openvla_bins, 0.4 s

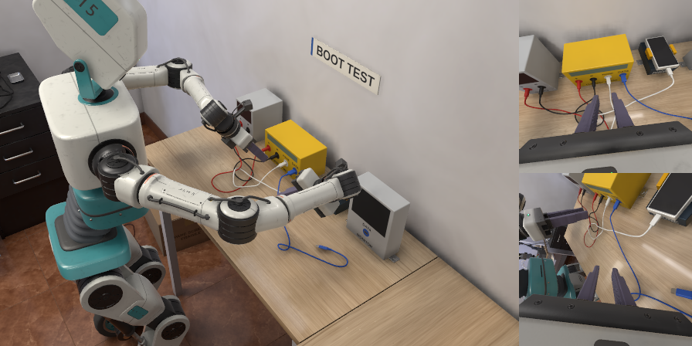R 71 81 1459, -54 21 82, 63 74 23, 30. L 1 -59 1643, 50 42 76, 55 52 -65, 30. Base. Camera 1109, 0 -77 -63

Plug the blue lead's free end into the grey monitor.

140 143 130 135 120 70 60 125 126 128 128 128 128 60 128 128 128
